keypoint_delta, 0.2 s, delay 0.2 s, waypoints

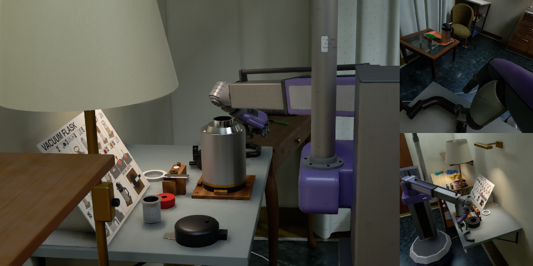R 172 618 2047, 4 90 43, 100 -3 -3, 9, tips 16 27 121, 15 68 123, 6 36 86, -9 31 78, -18 32 70. Base. Camera 694, -1 28 96, 100 4 0

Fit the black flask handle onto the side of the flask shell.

R496535506508499504516499495t500497501i500503500m501500500r500500499l501501501 B500500500
